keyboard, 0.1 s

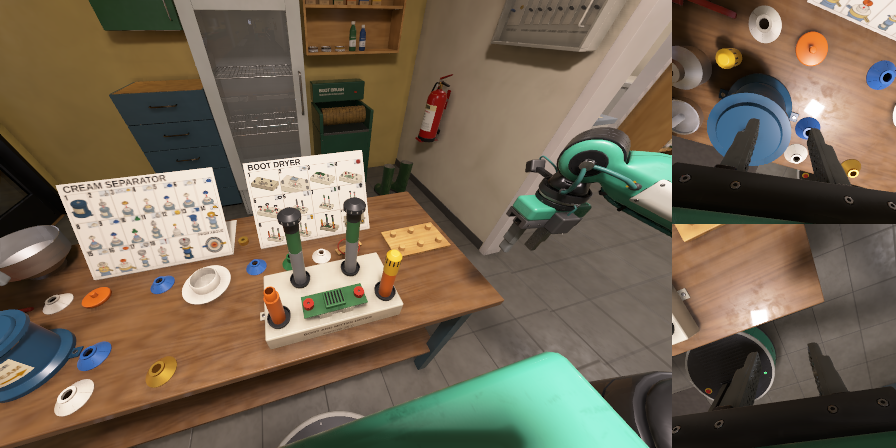R 403 364 335, 0 100 1, 100 0 9, 50. L -715 392 252, 2 100 -1, 91 -1 41, 52. Base. Head -15 42. Camera 616, 0 67 74, 100 0 0

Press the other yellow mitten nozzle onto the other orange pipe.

L> a23 f14 s2 q1
